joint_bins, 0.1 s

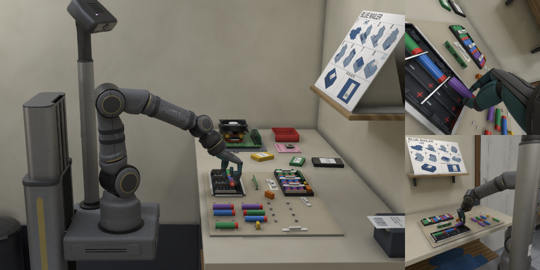R joints -41 -15 -24 130 -37 34 40, 423 60 54, 0 -10 -100, 100 0 0, 5, tips 13 27 104, 13 52 105, 6 37 53. Torso joints 386. Base. Camera 264 -1561 668, 3 96 -27, 100 -3 1

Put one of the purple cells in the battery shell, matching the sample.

128 129 128 129 127 127 129 0 128 128 128 128 128 128 128 128 128 128 128 128 128
